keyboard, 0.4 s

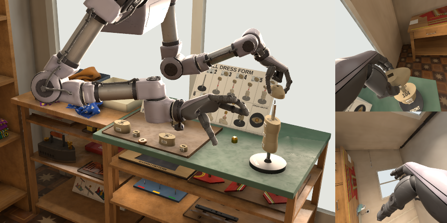R 177 495 1112, 62 32 -72, 69 -65 31, 96, tips 15 -12 123, 26 105 124, 5 106 125, -16 106 122, -40 102 103. L 436 573 1639, 2 97 -24, -99 -1 -11, 44, tips 15 -16 124, 23 -75 125, 5 -75 125, -12 -43 56, -28 -40 51. Base. Camera 896, 1 38 93, 100 -2 0

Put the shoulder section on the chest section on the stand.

L> a5 f13 s8 x15
